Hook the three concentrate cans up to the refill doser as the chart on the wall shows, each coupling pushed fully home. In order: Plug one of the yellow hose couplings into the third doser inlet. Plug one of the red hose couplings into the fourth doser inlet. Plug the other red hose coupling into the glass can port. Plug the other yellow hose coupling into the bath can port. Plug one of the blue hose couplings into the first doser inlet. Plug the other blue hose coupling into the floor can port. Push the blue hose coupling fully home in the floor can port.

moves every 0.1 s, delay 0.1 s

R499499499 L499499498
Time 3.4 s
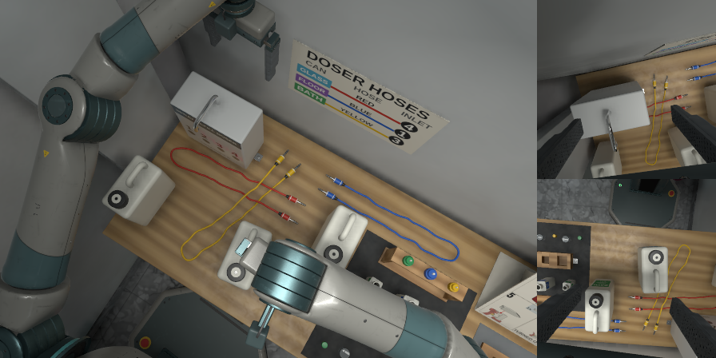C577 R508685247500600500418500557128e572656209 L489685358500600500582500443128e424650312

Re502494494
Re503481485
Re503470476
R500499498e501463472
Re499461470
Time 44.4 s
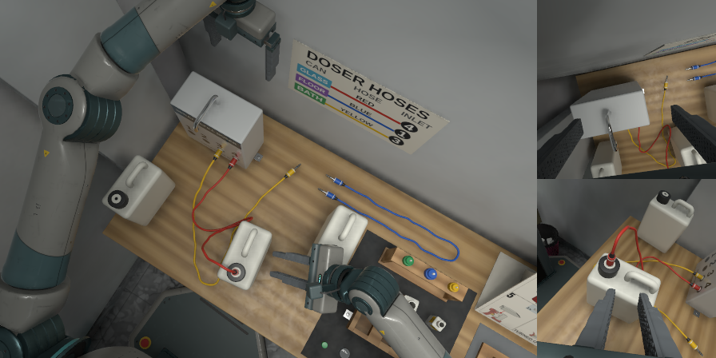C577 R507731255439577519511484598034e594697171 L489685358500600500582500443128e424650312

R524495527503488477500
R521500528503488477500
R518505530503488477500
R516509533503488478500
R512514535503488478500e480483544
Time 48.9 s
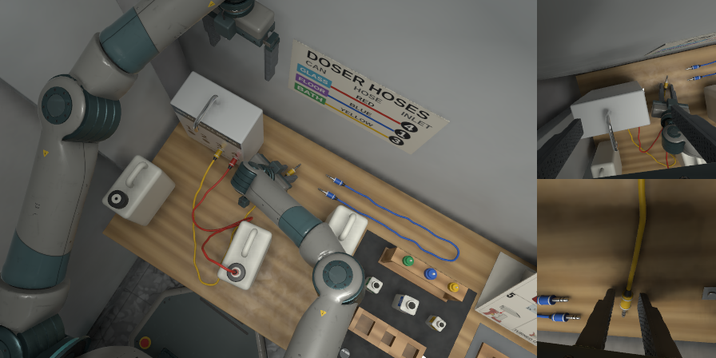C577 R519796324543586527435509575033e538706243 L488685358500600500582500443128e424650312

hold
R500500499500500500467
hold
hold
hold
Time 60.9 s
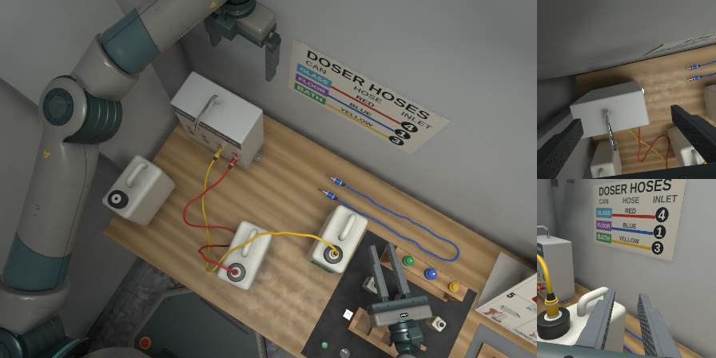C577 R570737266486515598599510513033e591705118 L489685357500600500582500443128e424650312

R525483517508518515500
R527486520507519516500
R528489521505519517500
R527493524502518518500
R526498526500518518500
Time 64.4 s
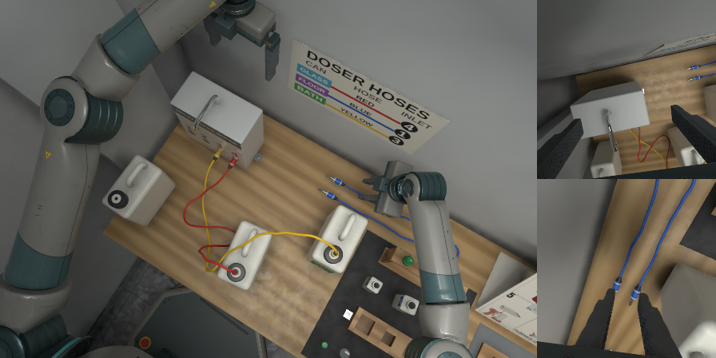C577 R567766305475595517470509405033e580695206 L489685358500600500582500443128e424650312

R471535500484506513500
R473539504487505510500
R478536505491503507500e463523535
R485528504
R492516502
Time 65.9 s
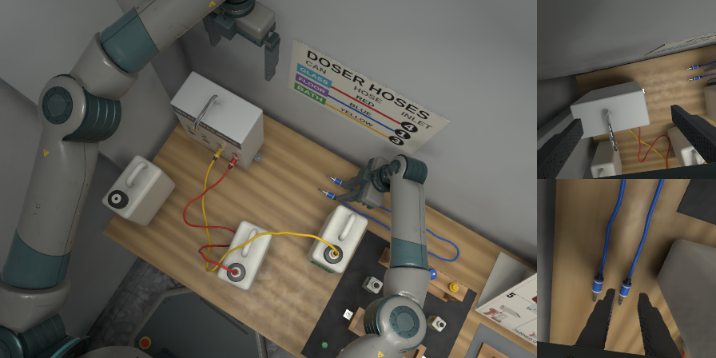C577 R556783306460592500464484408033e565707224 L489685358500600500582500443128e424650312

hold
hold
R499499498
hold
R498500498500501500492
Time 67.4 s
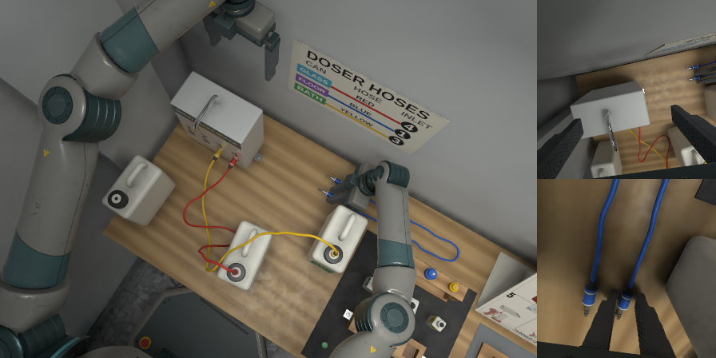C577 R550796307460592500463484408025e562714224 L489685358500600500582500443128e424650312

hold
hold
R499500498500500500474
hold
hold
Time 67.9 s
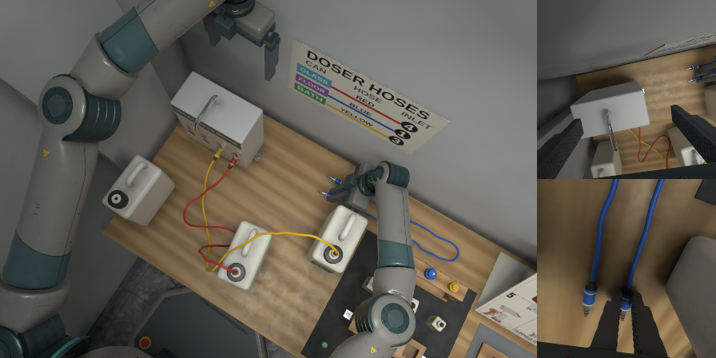C577 R550796307460592501463485408015e562714224 L489685358500600500582500443128e424650312

hold
hold
hold
R500492498499500499500
R501483498498500497500
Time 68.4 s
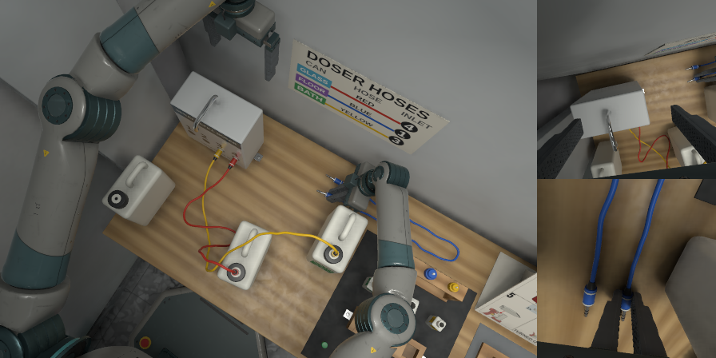C577 R550796307460592501463484408014e562714224 L489685358500600500582500443128e424650312

R499466501497502496500e500476507
R494453504496505495500
R480447513496512497500
R464450521496518500500
R452454526497522503500
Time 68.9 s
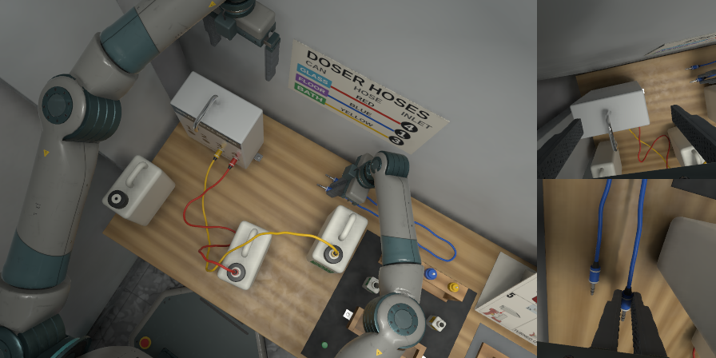C577 R547782309464593499455482412014e564706225 L489685358500600500582500443128e424650312

R447457526497524504500e489480513
R446459522497525504500
R444460515496525504500
R443462506495525504500
R443463498493524504500
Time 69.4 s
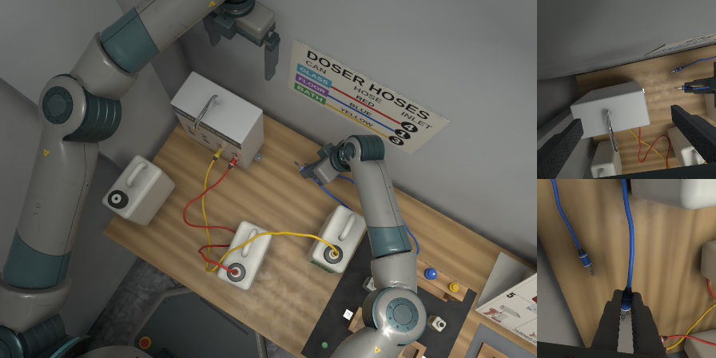C577 R526765318462592507430476433014e561697228 L489685358500600500582500443128e424650312

R442465490491524503500
R442466484490523503500e497477504
R441467480489523503500e495473504
R441468478489523503500
R441470478489523503500
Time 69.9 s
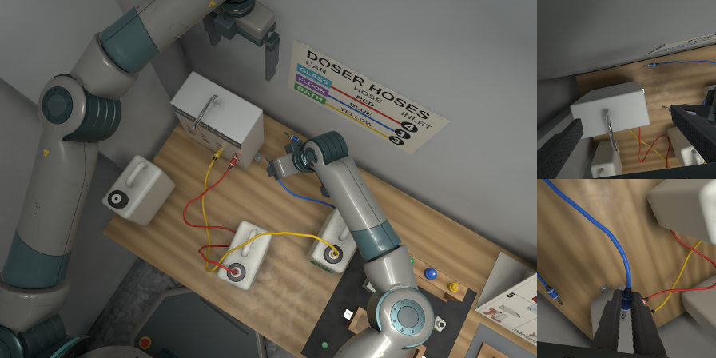C577 R503752315462592509413467462014e561687229 L488685358500600500582500443128e424650312

R441471479490523504500
R441476482491524504500
R441482487492524505500
R442491493495525505500e483486512
R443500500498525506500e482490513
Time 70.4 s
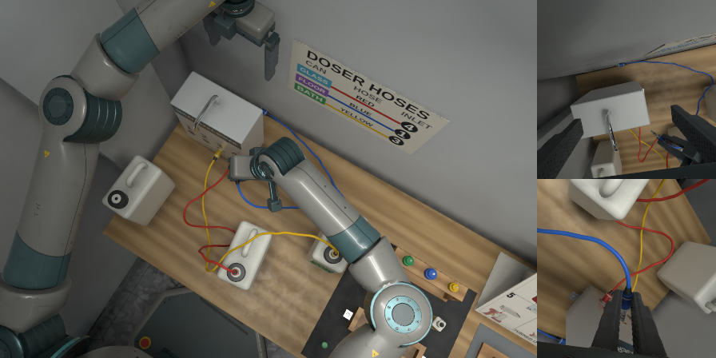C577 R480742308460591510408461497014e557678232 L488685358500600500582500443128e424650312

R446510507502525506500
R449520514505524507500
R454529521508523507500
R457536526510522507500
R460542530513522507500
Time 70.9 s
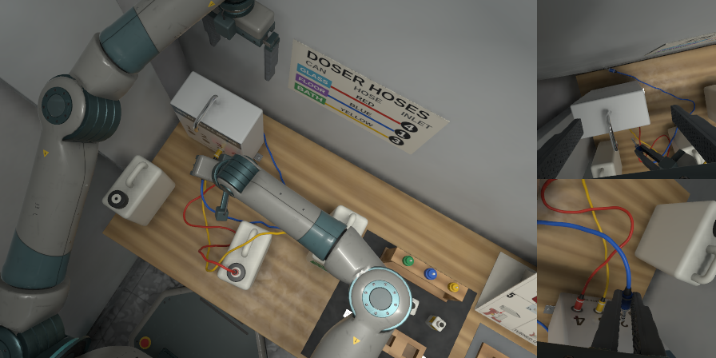C577 R459749313460587528415453525014e549675237 L488685358500600500582500443128e424650312

R463545532514521507500
R463546533515521507500
R464546534515520506500
R467546534513517505500
R472543534510513504500e464559511
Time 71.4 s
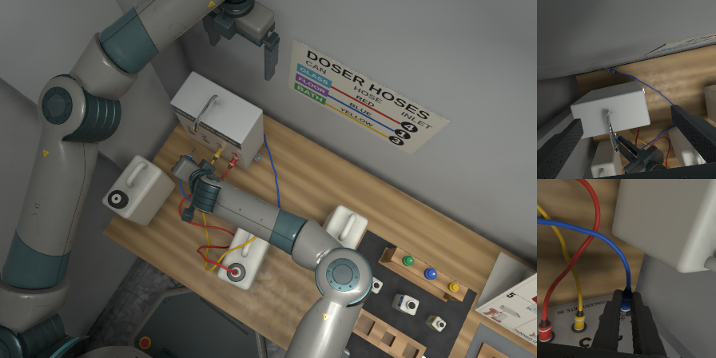C577 R444768327464577553429441538014e538689245 L488685358500600500582500443128e424650312

R479535529
R486526522
R493515513
hold
hold
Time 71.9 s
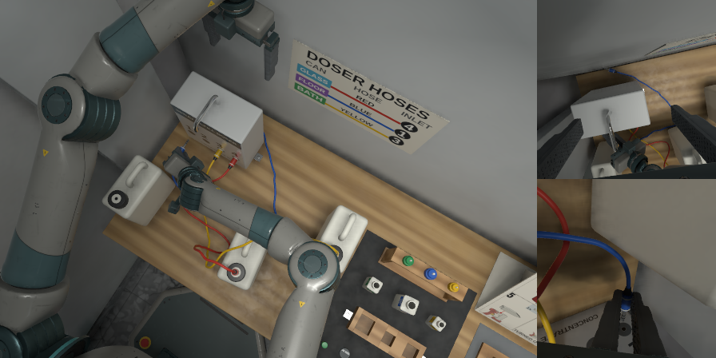C577 R437780337467572561434436540014e526705249 L488685358500600500582500443128e424650312

hold
R500500499
hold
R500499500
R502498503
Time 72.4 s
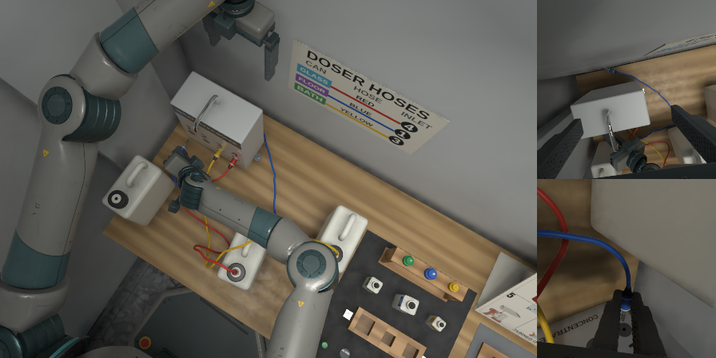C577 R437780337467572561434436540014e525706249 L488685358500600500582500443128e424650312

R503496508
R506496512
R507496514
R508497514
R509498514e497495501
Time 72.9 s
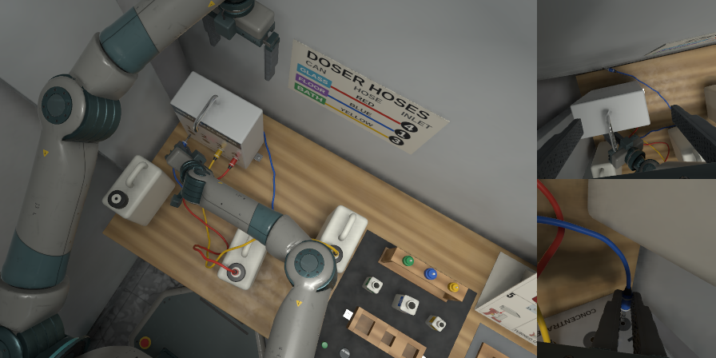C577 R438780341467572561434436540014e524705249 L488685358500600500582500443128e424650312

R509498513e497495501
R511499516501500500500e494495503
R510499515e493497503
R513498517
R511499517
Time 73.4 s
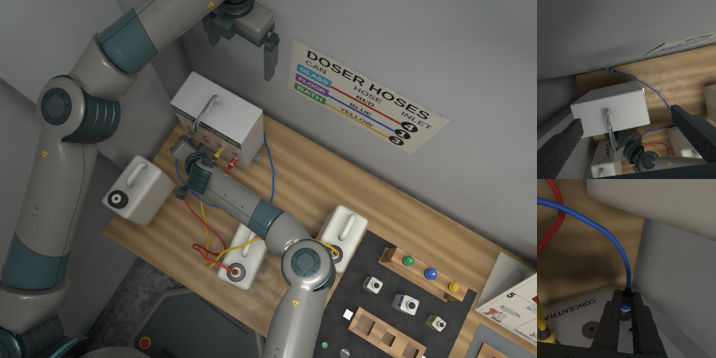C577 R441779346466573560434436540014e523703250 L488685357500600500582500443128e424650312

R513499519
R512499518
R509499514
R504499503
R500499496
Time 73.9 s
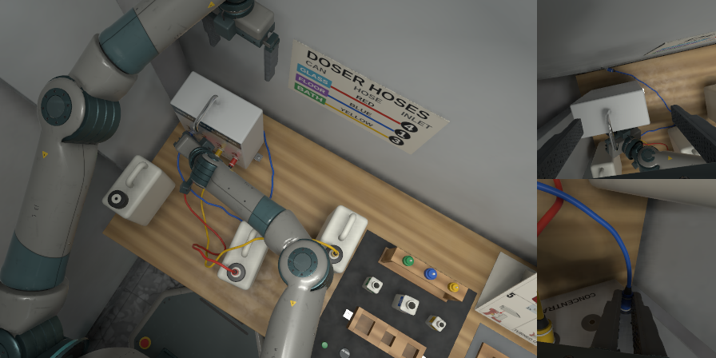C577 R442779348465573559434436540014e521703250 L488685358500600500582500443128e424650312

R499499495
hold
hold
hold
hold
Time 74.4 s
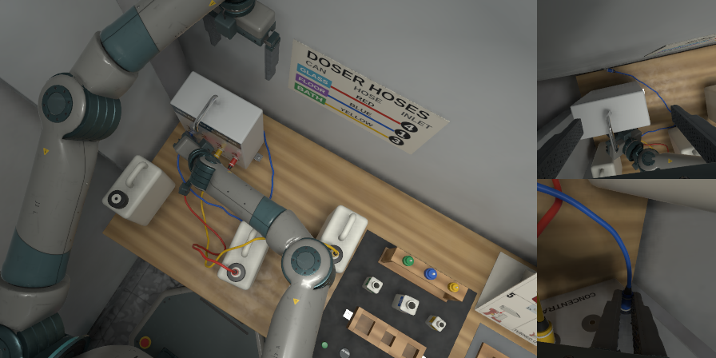C577 R442779348466572561434436539014e523704250 L489685358500600500582500443128e424650313

hold
R499498496500500500520
hold
R500498497
hold
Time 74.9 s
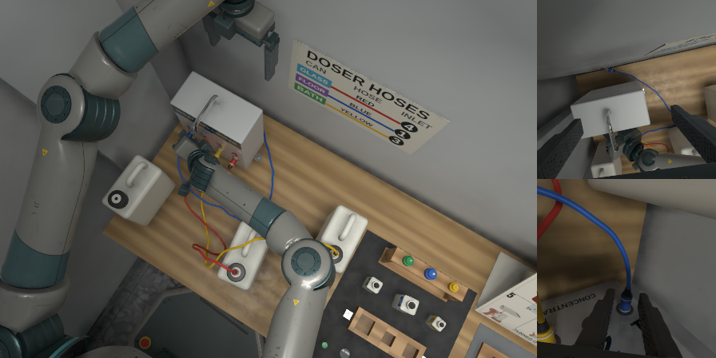C577 R442779348466572561434436539034e523704250 L488685358500600500582500443128e424650313

hold
hold
hold
hold
hold
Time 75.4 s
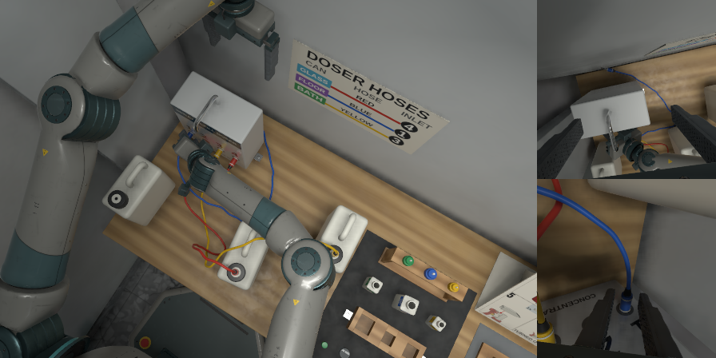C577 R442779348466572561434436539034e523704250 L488685358500600500582500443128e424650312

hold
R501499498
hold
hold
R503493494501500500500
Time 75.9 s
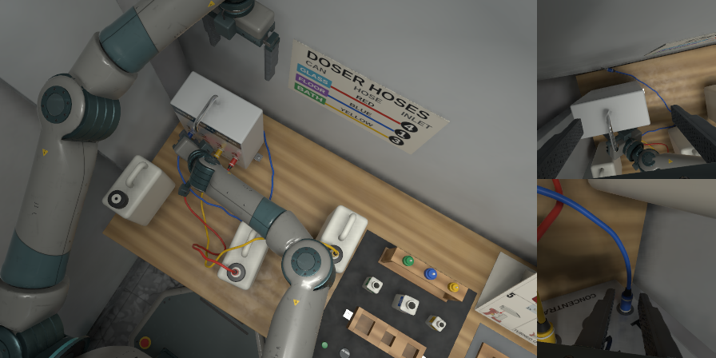C577 R442779348466572561434436539034e523704250 L488685358500600500582500443128e424650312

R506486488502499499500e513492497
R512473477505497499500e530484491
R518464468507494497500
R521463462507489494500
R522468461506484490500
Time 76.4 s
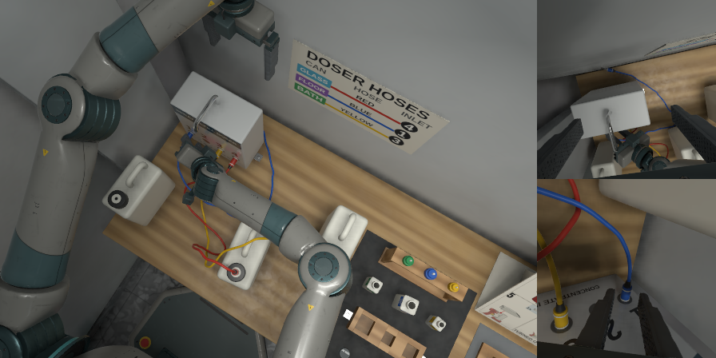C577 R446771341466569564431435533034e531700248 L488685358500600500582500443128e424650312

R522475463504480487500
R523479465502479486500e522445488
R528482466500480484500e515435488
R534482467499481483500e508430488
R544483469496483481500
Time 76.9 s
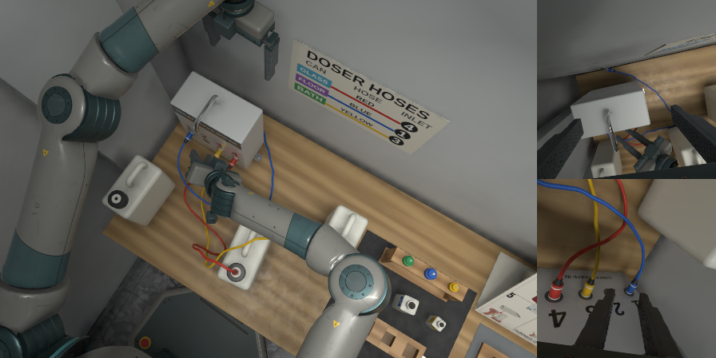C577 R456762327463573558415448510034e543682242 L488685358500600500582500443128e424650312

R553483471494485480500
R561485476491488478500
R566487480490490478500
R566494488489490478500
R563503497489488480500
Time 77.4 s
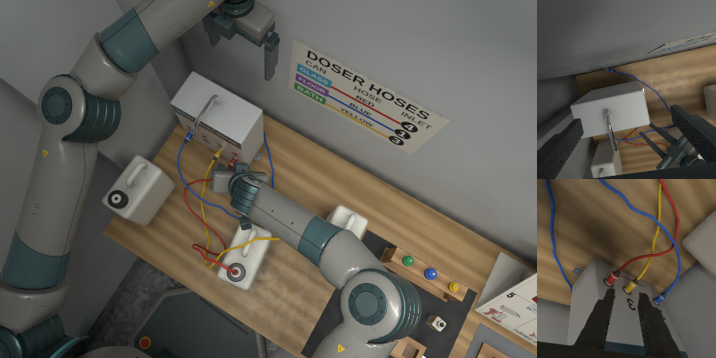C577 R478757318476586545403474497034e544656235 L488685358500600500582500443128e424650312

R557515510489485481500
R551526521490483483500
R545535531490481485500e489551522
R539542536491480487500e480560527
R528547534494479491500e478563525
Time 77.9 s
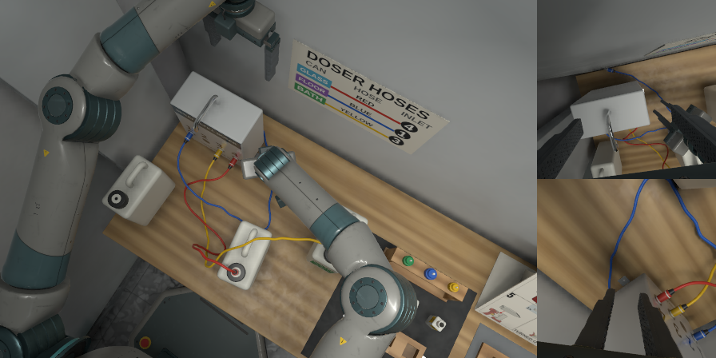C577 R500765325490595528403496478034e546663237 L489685358500600500582500443128e424650312

R518549529497480495500e480563519
R508543521500483499500
R502534513502488500500
R500521507503493501500
hold
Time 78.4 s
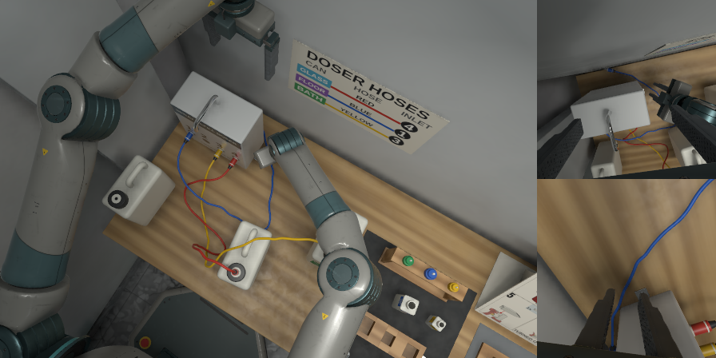C577 R505782335488597522411499455034e539685244 L488685358500600500582500443128e423650313

hold
hold
hold
R500499498
R500500498
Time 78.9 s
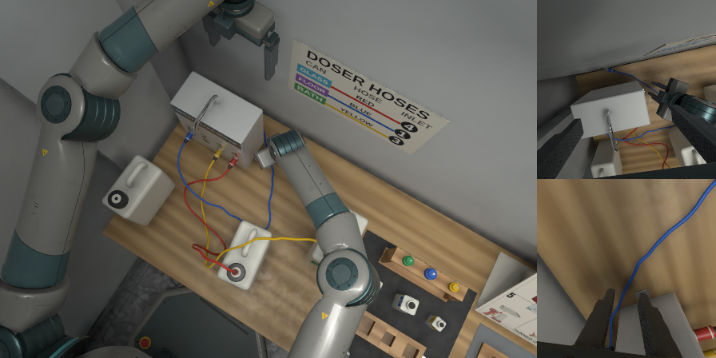C577 R505784336487596523411500454034e539687244 L488685358500600500582500443128e423650313

R499505499
R498512501500500499500
R496523503
R494530504
R495530505
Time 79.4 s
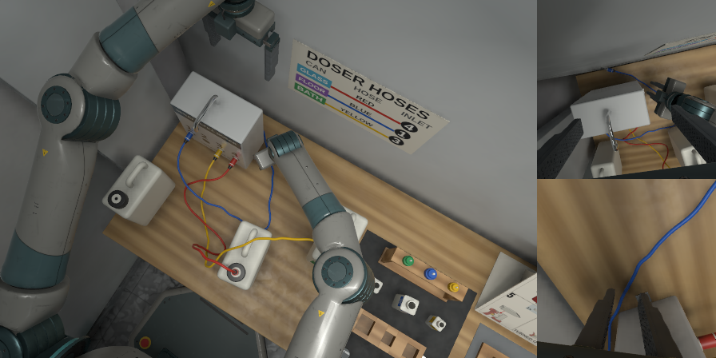C577 R504789337488597523411500454034e537690245 L488685358500600500582500443128e423650313

R496525503
R498515502
hold
hold
hold
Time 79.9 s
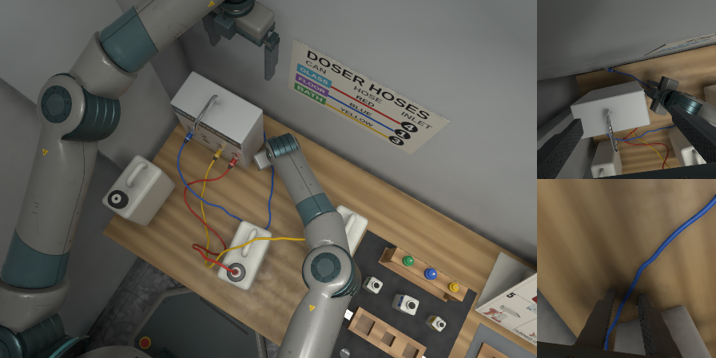C577 R503797338488597523411500454034e533698247 L488685358500600500582500443128e423650313

hold
R500499498500500500466
hold
hold
hold
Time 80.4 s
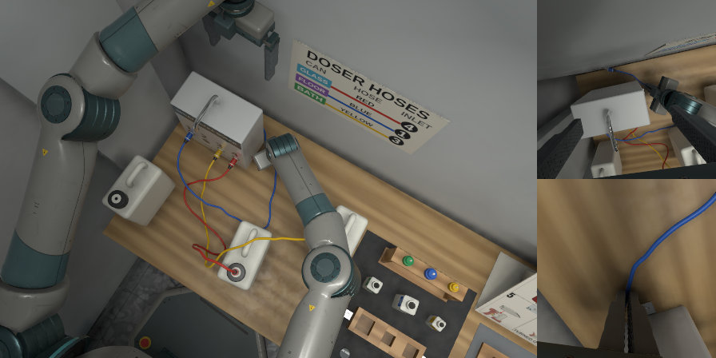C577 R503797338488597523411500454005e533699247 L488685358500600500582500443128e423650313

hold
hold
R502498497500498500500e497501502
R506497495500495500500
R512496492500490500500
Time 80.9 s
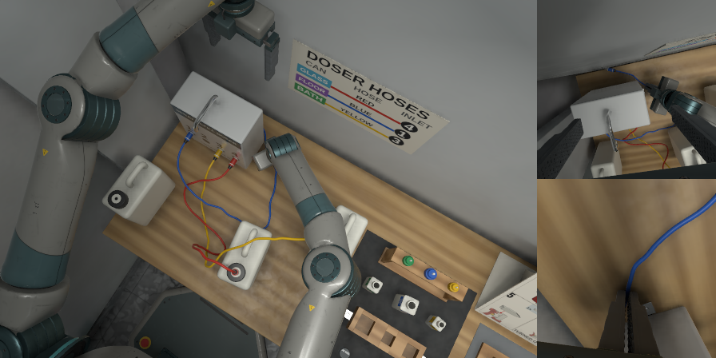C577 R503797338488597523412500453005e533698247 L488685358500600500582500443128e423650313

R518494489500486500500
R522494487500484500500
R523493486500482500500
R526494485500482500500
R527494484500482500500
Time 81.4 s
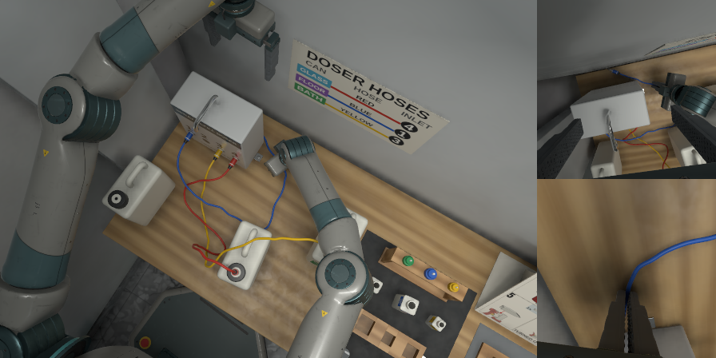C577 R511795334484597520423500436005e539698244 L488685358500600500582500443128e424650312

R534496481500484500500
R539497479500486500500e524504484
R543500477500489500500e525504483
R544501476500492500500e525503482
R544503476500495500500e525505480
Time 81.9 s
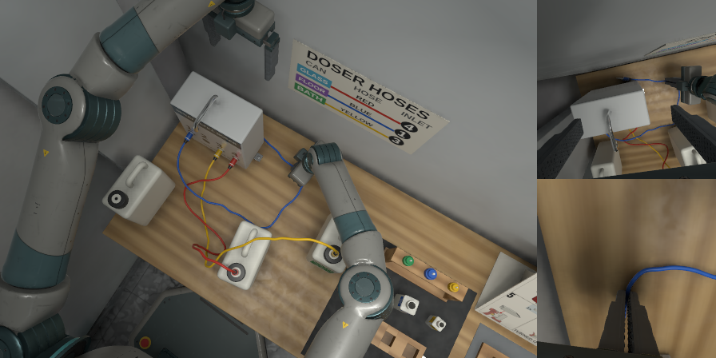C577 R525795327480597516437500422005e550699237 L488685358500600500582500443128e424650312

R542503476500497500500e524506480
R535503480500498500500e518506485
R527502484500498500500
R517501490
hold
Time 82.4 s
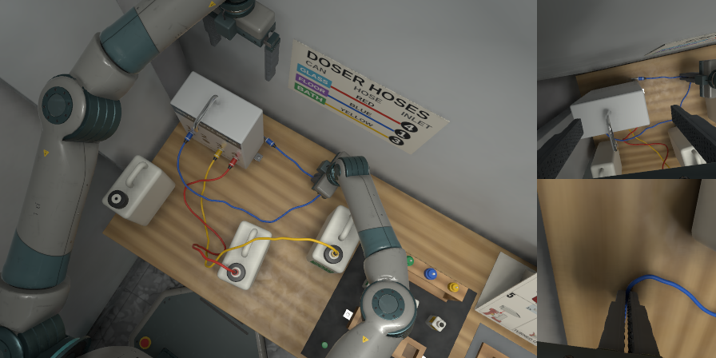C577 R540796320479597516440500420005e559699230 L489685358500600500582500443128e424650312

hold
hold
hold
R511499497500501500500
R521499496500502500500
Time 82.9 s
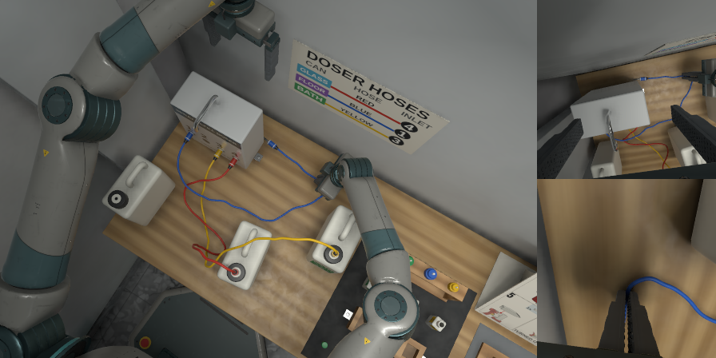C577 R541796319479597515441500420005e561700229 L488685358500600500582500443128e424650312

R530499495500503500500
R531500495500503500500
R523500496
hold
hold
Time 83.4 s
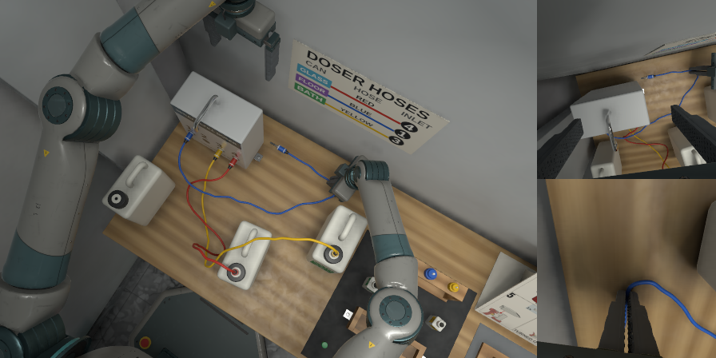C577 R551797318479597516438500422005e563702226 L489685358500600500582500443128e424650312

R501498498
hold
hold
R500499499500500500529
hold
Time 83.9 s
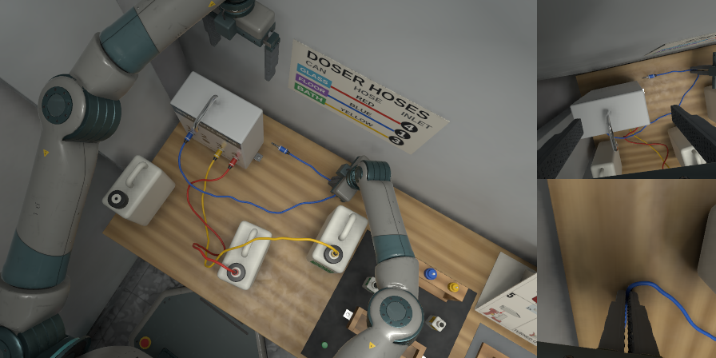C577 R552796318480597516438500422008e563702226 L488685358500600500582500443128e424650312

hold
hold
hold
hold
hold
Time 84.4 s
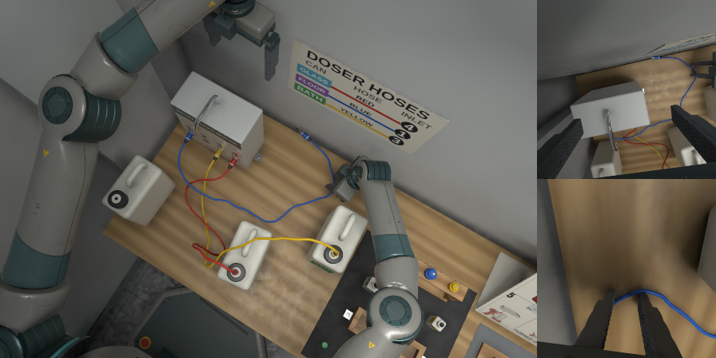C577 R552797318480597516438500422034e563702226 L489685358500600500582500443128e424650312

hold
hold
R499498499
hold
hold
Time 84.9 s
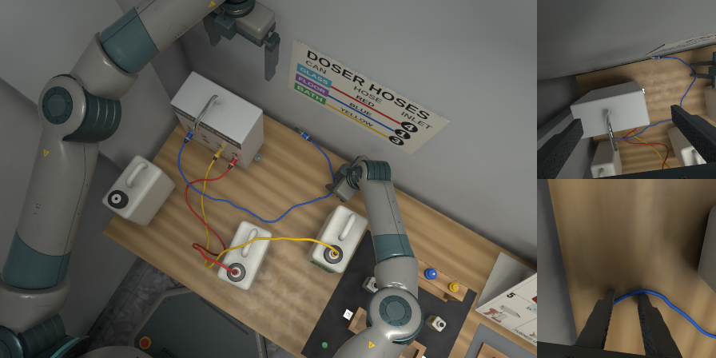C577 R552796318480597516438500422034e563702226 L489685358500600500582500443128e424650312

R500499498499503498500
R501499498498506497500
R502500498496510495500e489492511
R502500498494512493500
R502501498491512490500
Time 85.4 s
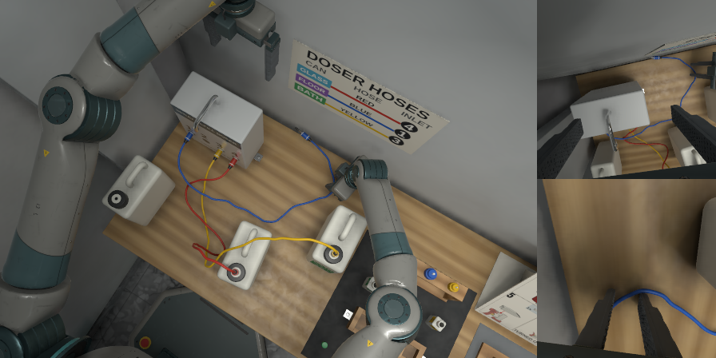C577 R552797318484598514433500426034e562700227 L489685358500600500582500443128e424650312

R502500498489511489500
R501501498489509489500
R501500498491506491500
R500499498494503494500
R500499498
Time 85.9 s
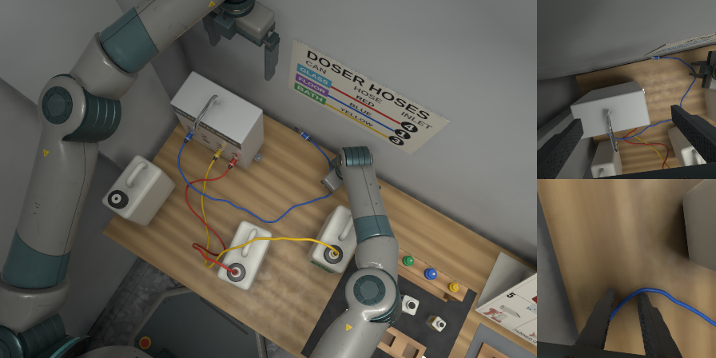C577 R553797318498600502424500436034e552698235 L488685358500600500582500443128e424650312

hold
hold
hold
hold
R499499498500500500476
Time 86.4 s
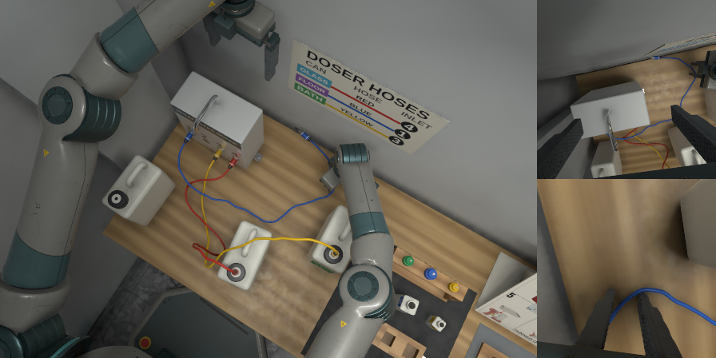C577 R553797318500600501423500436034e550698237 L488685358500600500582500443128e424650312

hold
hold
R500499498500500500497
hold
R500498499500500500504
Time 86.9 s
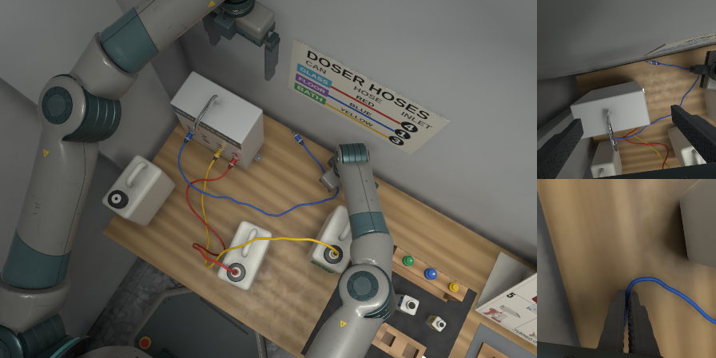C577 R553798318500600500423500436006e550698237 L488685358500600500582500443128e424650312

hold
R500498498500500500497
R500499498
R500499498500500500504
hold
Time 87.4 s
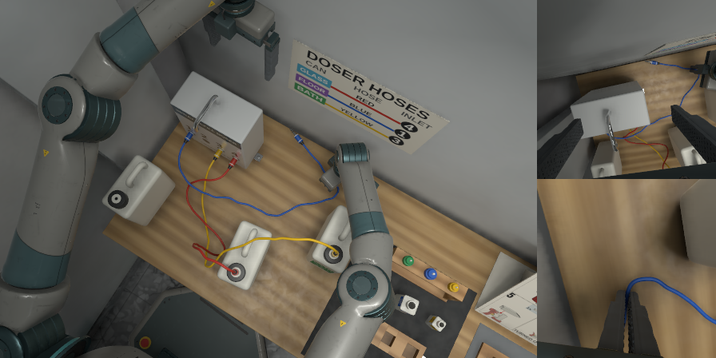C577 R553797318500600500423500436006e550698237 L488685358500600500582500443128e424650312

hold
R500499498501500500497
hold
hold
hold
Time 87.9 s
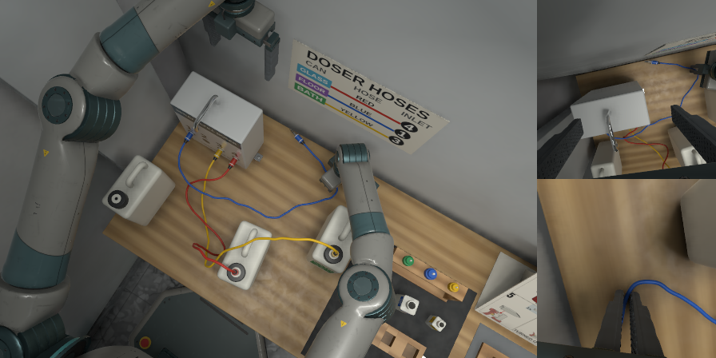C577 R553797318500600501423500436010e550698237 L488685358500600500582500443128e424650312

R499498498500500499509
hold
hold
R500499498500500500500
hold
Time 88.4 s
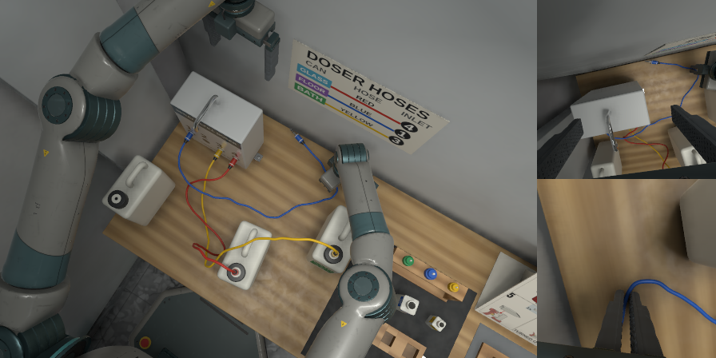C577 R553797318501600501423501436010e550698237 L488685358500600500582500443128e424650312

hold
R506499495500499500500
R513499491500498500500
R522499486
R528499483500497500500
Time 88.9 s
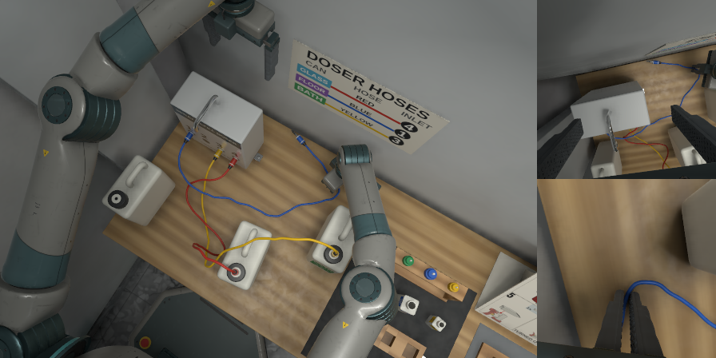C577 R555797317500600500424500435010e551698236 L488685358500600500582500443128e424650312

R533498481500497500500
R534498481500496500500
R534499480500496500500e514501488
R533499480500496500500e514503487
R533498481500496500500e512502488
